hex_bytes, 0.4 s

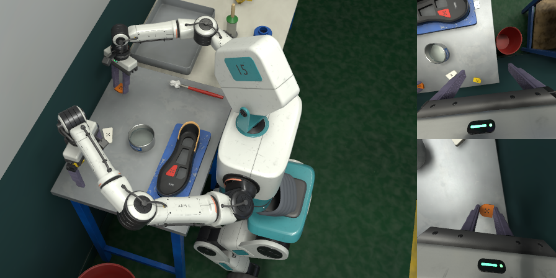R -306 1511 1154, -11 99 -14, -79 0 61, 40. L -338 1339 714, 0 100 0, -31 0 -95, 128. Base. Camera 1530, 2 85 52, 100 -3 0

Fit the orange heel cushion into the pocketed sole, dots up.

89C55F6808BB7FD44FC79800800800800800800000800800800
